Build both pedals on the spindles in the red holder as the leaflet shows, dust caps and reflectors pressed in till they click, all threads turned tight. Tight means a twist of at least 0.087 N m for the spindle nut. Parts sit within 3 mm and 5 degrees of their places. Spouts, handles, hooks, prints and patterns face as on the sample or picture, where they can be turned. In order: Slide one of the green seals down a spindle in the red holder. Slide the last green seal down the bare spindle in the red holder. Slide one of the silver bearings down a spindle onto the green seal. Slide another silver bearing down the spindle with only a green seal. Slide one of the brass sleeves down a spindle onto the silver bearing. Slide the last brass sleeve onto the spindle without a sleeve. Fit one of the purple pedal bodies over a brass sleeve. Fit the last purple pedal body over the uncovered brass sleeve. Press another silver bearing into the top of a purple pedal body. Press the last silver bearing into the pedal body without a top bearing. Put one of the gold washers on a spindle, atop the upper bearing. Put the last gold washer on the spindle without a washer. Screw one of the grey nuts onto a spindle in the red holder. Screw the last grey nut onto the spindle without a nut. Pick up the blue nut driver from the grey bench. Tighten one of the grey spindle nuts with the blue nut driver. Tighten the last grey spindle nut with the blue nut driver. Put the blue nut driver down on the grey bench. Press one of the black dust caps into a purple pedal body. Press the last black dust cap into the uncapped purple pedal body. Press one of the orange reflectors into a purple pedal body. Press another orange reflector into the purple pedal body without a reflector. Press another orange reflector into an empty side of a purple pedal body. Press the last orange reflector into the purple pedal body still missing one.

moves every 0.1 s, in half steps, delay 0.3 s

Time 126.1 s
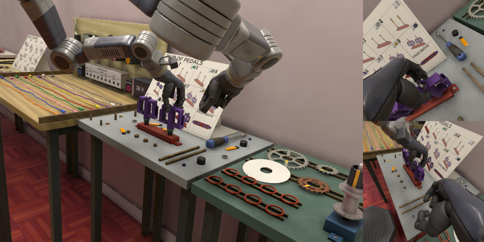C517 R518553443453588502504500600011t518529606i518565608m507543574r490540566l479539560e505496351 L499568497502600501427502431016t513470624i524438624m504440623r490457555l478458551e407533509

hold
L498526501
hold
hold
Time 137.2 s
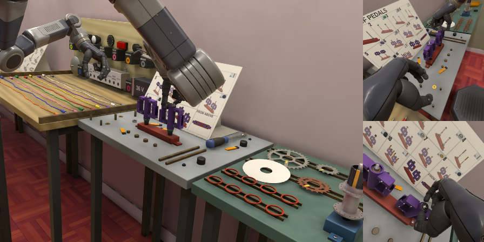C517 R499567497500600500559500580014t518526606i517566608m507545563r490543556l478542551e511525401 L421553538503588453400500493033t515477624i524429625m506430625r490460566l479461560e357536501

R503484497m500499507r500499503l501499504
Rm500500505r500500502l500500503
Rr500500502l500500502
hold
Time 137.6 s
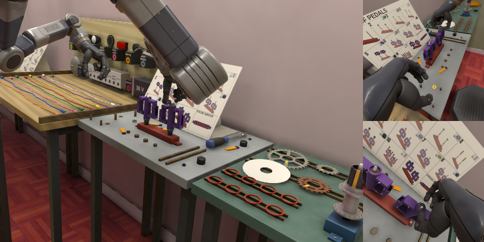C517 R500564497500600500559500580013t517527606i517567608m507543570r490540562l478540556e512523402 L421553538503588453400500494033t515477624i524429625m506430625r490460566l479461560e357536501

Rt500505500i500495500r500500504l501499503
hold
hold
Rt500502500i501495500
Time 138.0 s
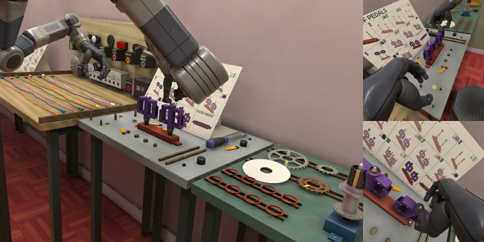C517 R500564497500600500559500580012t517528606i517566608m507543574r490540564l478540558e512523402 L421553538503588453400500494033t515477624i524429625m506430625r490460566l479461560e357536501

Rt500501500i501495500
Rt500501500
Rt500503500i500498500
Rt500503500
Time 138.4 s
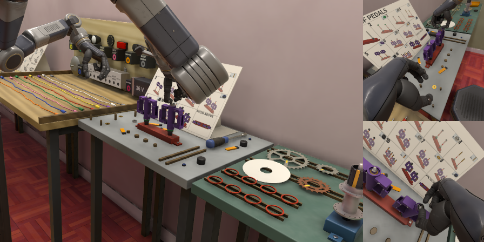C517 R500564497500600500559500580004t517533607i518559608m507543574r490540566l479539560e512523402 L421553538503588453400500494033t515477624i524429625m506430625r490460566l479461560e357536501

Rt500500499i500499499
Rt500502498i500496498m500500499r500500498l500500498
Rt500499500i500499500m500500501r499500500l500500499
Rt500502499i500498499m499500500r500500499
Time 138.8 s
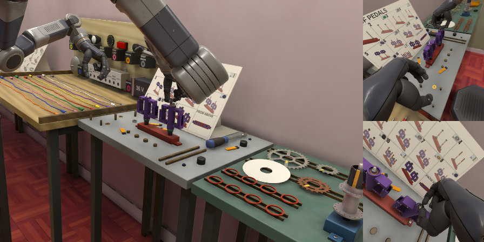C517 R500564497500600500559500580000t517535606i519557608m507543574r490540566l479539560e512523402 L421553538503588453400500493033t515477624i524429625m506430625r490460566l479461560e357536501

Rt500501501i500502501m499500501r500500501l500500501
R498502496
R499506498
R499508498
R499510498
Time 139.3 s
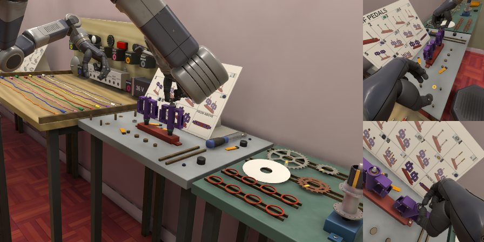C517 R500564497500600500559500580000t517536606i519556607m506543574r490540566l478539560e512523402 L421553538503588453400500493033t515477624i524429625m506430625r490460566l479461560e357536501

R499512498
R498514496i499501501
R498516496
R498518496t501502500i500499501m500500499r500500499l501500499
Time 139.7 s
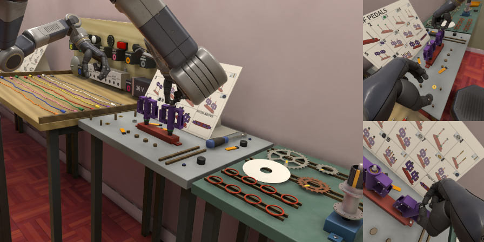C517 R500565497501600501559499580000t517537606i519556606m506543574r490540566l478539560e512524401 L421553538503588453400500494033t515477624i524429625m506430625r490460566l479461560e357536501

Rt501503499i500498500m500500497r500500497l501500497
R498516496i500498501
Rm500500497r500500497
R499508498498500501500m500500497r500500497l500500498
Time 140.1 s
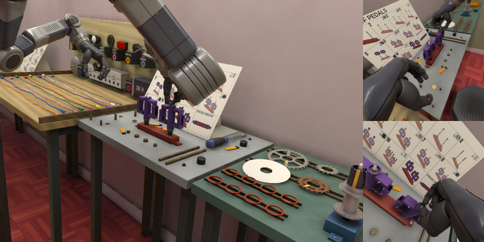C517 R500566497501600501559498580000t517537605i519556605m506543573r490540565l479539559e511524401 L421553538504588453400501493033t515477624i524429625m506430625r490460566l479461560e357536501

Rt500503500i500499500m500500497l500500498
Ri500498500m500500497r500500497l500500498
Rt500504499i500497500m500500497l501501498 Li500498501
Lt500508501i498489502m499509494
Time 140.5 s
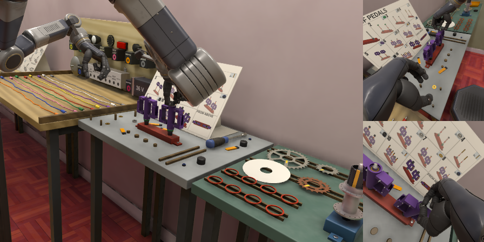C517 R500567497500600501559500580000t518538604i519555605m506544569r490540561l479539556e511524401 L421553538503588453400500494033t515477624i524429625m506430625r490460566l479461560e357536501

Rt501504499m500500497r500501498l500501498 Lt500520502i496477502m499522478
Lt501529500i496471499m500526459
Lt500527497i494476496m499517460
Rm500501498r500501498l500501498 Lm500506475
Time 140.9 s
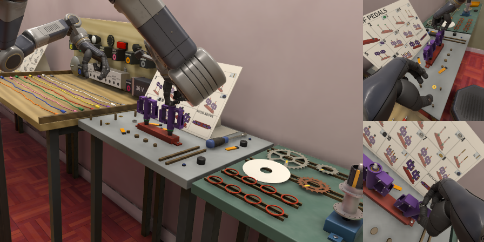C517 R500567497500600501559500580000t517538604i519555605m506544566r490540559l479540554e511524401 L421553538503588453400500494041t515485626i522418628m506440618r490460566l479461560e357536501

Lt500508498i496495498m501501490
Lm501500495
Rr499501499 Lm501499496
hold
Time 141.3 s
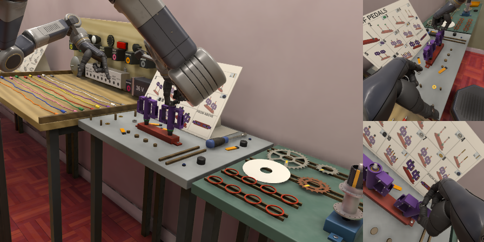C517 R500567497500600501559499580000t517538604i519555605m506544563r490541557l478541551e511524401 L421553538503588453400500493069t515511623i516397625m505457578r490460566l479461560e357536501

R499506498t500502500i500498500r500501500 L502500499t500488502i499509502m500500499
R499502498t500500499i500499500r501499500 L506504500503498501500i499511502
R499500498t500498500i500502500 L514512498505496502500t500487501i500512501
Rt500497500i500503500 L523522497508496503500t500491497i500511495
R498496496t500496500i499505500 L530528499512494502500t500491492i500510491
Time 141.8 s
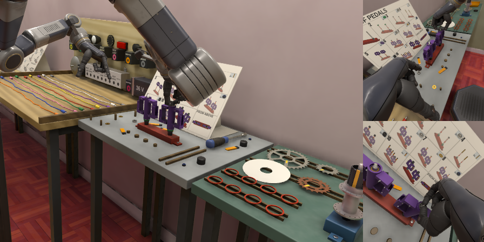C517 R500566497500600500559500580000t517538605i519555606m506545563r490542556l478541551e511524401 L422553538503588453400500493064t515507624i515399625m506456574r490460566l479461560e357536501

R500488494500498500500t500492502i498510501m500499503r500499502l500499501 L536532498514492503500t500489485i501513483
R505480485502496504500t500492501i499509501m500500506r499501504l500499503 L539534499514490503500t500490485i501511486
R512474471503492507500t500494502i499507502m500498507r499499505l501497504 L539536499514490503500t501489489i501510491
R519474451505486511500m500500506l501499506e512474430 L539536499514492503500t501488495i501509498e512508482
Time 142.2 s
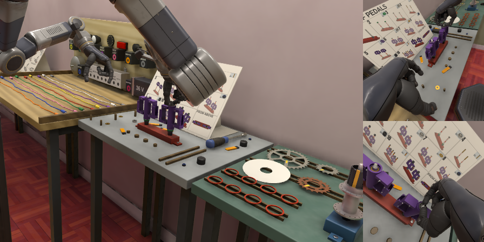C517 R500566496500600500559500581002t517534604i519559606m506545563r491541556l478541551e512524401 L427559538504591459401499489042t515492620i515415619m506457574r490460566l479461560e360538498

R523476430507480517500m500500505r500499506l500500504e510460399 L540536499516492502500t501494497i501504498m500500499r500499499l500500499e513508484
R529480417506474521500t500499500l500500503 L540538499516490502500t500498499i500502500m500499500r500499500l500499500
R532484409507472523500m500500502r500501503l500500502 L540536499514490503500t501500500i500502500m500499500l500499500
R533486407507472523500m500500501r500500502 L539536499514492503500t500499500m500500501r500500501l500500501
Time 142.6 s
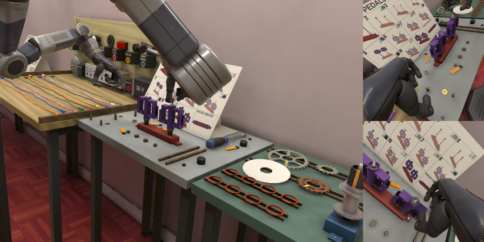C517 R502561489493600502552502585013t517527606i517567608m506543571r490540561l479539556e514519386 L436567539504595469402498482021t516478607i517429608m506457574r490460566l479461560e363540494

R534486408507472523500m500500501r500500501l501500501 L539538499514492503500t500497500
R536486409507472523500e475442424 L539538501516490502500t500492497i501508497m500501498r500500499l500500499
R536486409508472525500e464472443 L538538502516490502500t500498500i500501500m500500499r499500500l500500499
R532486415507472523500 L538536502514490503500t501496499i501505499m500500498r500500499
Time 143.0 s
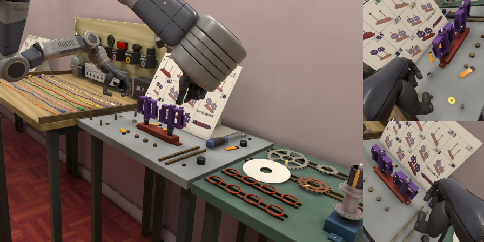C517 R509557469476597504533504594014t517526606i517567608m506543574r490540566l478539559e511503361 L445576539503598480403498476019t517477606i517431608m506456575r490459566l479461560e367542490

R528486426508474520500 L539536501514490503500t500503502i499496502m500500501r500500501
R520488442506480515500 L537536500514492503500t500502501
R513492462504486509500 L532532500512494502500l500500501
R507496480500492506500 L524524501509494501500i500499500
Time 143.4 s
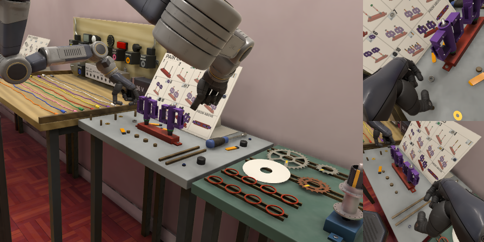C517 R516554450460591503513502599014t517526606i517567608m506543574r490540566l479539559e504500352 L454584540502600491405499468011t517472605i518435607m506457573r490460566l479461559e371543489

R501498491 L515514500507496501500
L506508500504498500500
hold
hold
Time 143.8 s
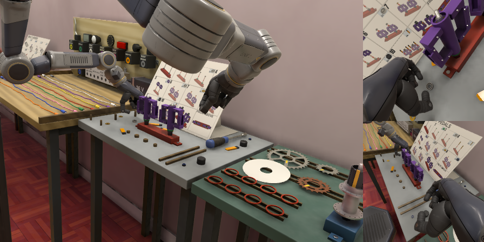C517 R519553443453588502504500600014t517526606i517567608m506543574r490540566l479539559e503501351 L461591541500600498407499464015t517474606i517432608m506457574r490460567l478461560e372543490

hold
hold
hold
R496500502 L496498502
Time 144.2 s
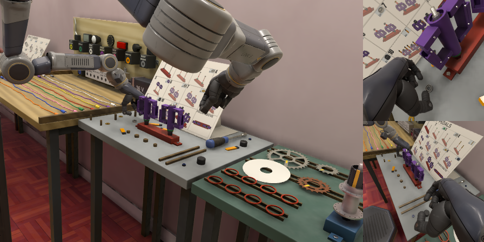C517 R518553443453588502504500600014t517526606i517567608m506543574r490540566l479539559e503500351 L462591541500600500407500463015t517474606i517432608m506457574r490460567l478461560e372543490

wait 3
L496506500
L496514500
L497522499
L498526501
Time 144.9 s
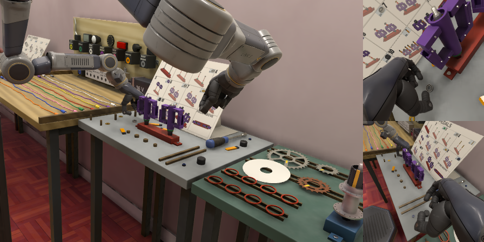C517 R518553443453588502504500600014t517526606i517567608m506543574r490540566l479539559e503501351 L461591541500600500407500463015t517474606i517432608m506457574r490460567l478461560e372543490

L498524501
L497520499t501496500i501504500
L497514499t501495500i501505500
L497506499i500505500
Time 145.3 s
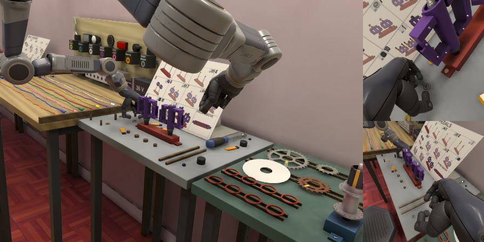C517 R518553443453588502504500600014t517526606i517567608m506543574r490540566l479539559e503501351 L461597541500600500407500463015t517474606i517432608m506457574r490460567l478461560e373543490

Li500505500
Li500504500
Lt500498500i501505500
Lt500501500i500501500r500500499l501500499
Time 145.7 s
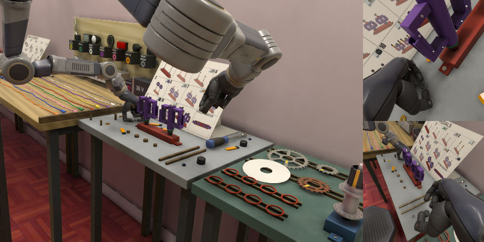C517 R518553443453588502504500600014t517526606i517567608m506543574r490540566l479539559e503501351 L461599541500600500407500463009t518470606i518436607m506457574r490460567l478461560e373543489

Lt500499499i501502499m500500498r500500498l501500498
Lt500496497i500504497m500500497r500500497l501500497
Lm500500497r500500497
L497500499t501494498i501506498m500500497r500500497l500500497
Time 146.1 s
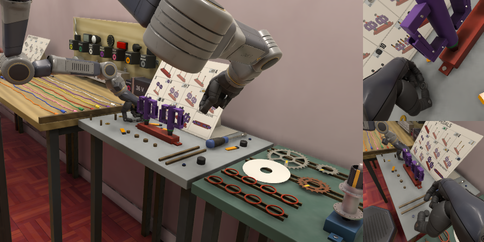C517 R518553443453588502504500600014t517526606i517567608m506543574r490540566l479539559e503501351 L461599541500600500407500463007t518470607i518439608m506457574r490460566l479461560e373543489

L497494499m500500497r500500497
L499482498500498500500t500495498m500500497r500500497l500500498
L501468497500496500500m500500497r500500497l501499498e496500502
L503448492500494500500m500500497r500500497l501499498e498500501
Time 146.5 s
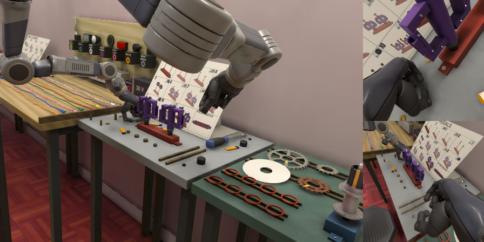C517 R518553443453588502504500600014t517526606i517567608m506543574r490540566l479539559e503501351 L461599541500600500407500463006t518468606i518439607m506457570r490460563l479461556e373543489

L504428490500492500500e501500502
L508410484500488500500m500500497r500499497l500500498e502498510
L511398480500486500500e504496524
L512396478500486500500e506492541
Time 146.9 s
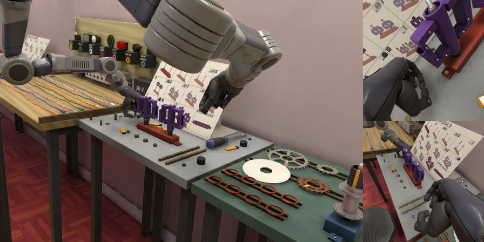C517 R518553443453588502504500600014t517526606i517567608m506543574r490540566l479539559e503501351 L462590540500600500408500460006t518468606i518439608m506457566r491460559l479460554e373543489

L514402477500486500500m500499499r499499499l500499499e510488552
L522422465500484500500e518488549
L530446453500484500500e526488541
L535474447500486500500m500499499r500498499l500499499e528492527
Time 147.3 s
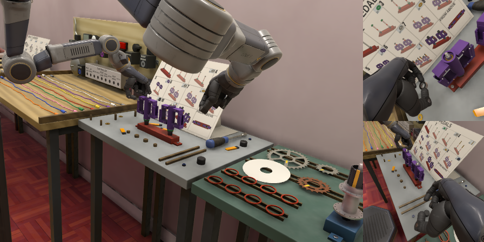C517 R518553443453588502504500600014t517526606i517567608m506543574r490540566l479539559e503501351 L465568535500600500413500451006t518468606i518439608m506457564r491459557l479460552e374542496

L535496447499490498500e528496515
L526506457499492498500
L516510472
L507506486498498501500
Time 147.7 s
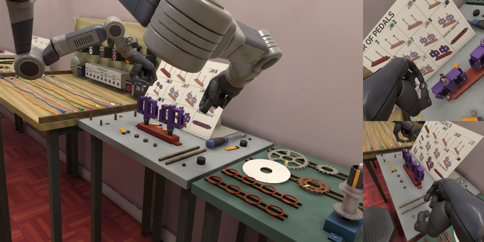C517 R518553443453588502504500600014t517526606i517567608m506543574r490540566l479539559e503501351 L472559525500600500419500441006t518468606i518439608m506455563r490457556l478458551e380540502

hold
hold
L496500500
hold
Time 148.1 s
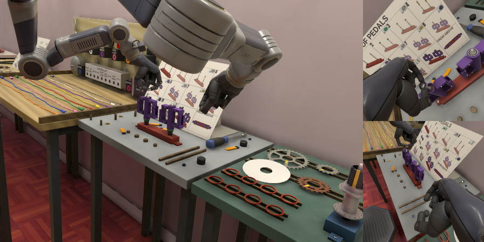C517 R518553443453588502504500600014t517526606i517567608m506543574r490540566l479539559e503501351 L476560520500600500421500439006t518468606i518439608m506455563r490457556l478458550e382540502

L497502499502500499500
L497504499
L497510499502500499500
L497514499504500498500
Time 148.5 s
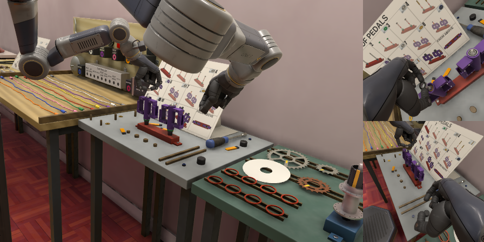C517 R518553443453588502504500600014t517526606i517567608m506543574r490540566l479539559e503501351 L475560520500600500421500439006t518468606i518439608m506455563r490457556l478458550e382540502

L498516501
L496518502
L496518500
L497512499
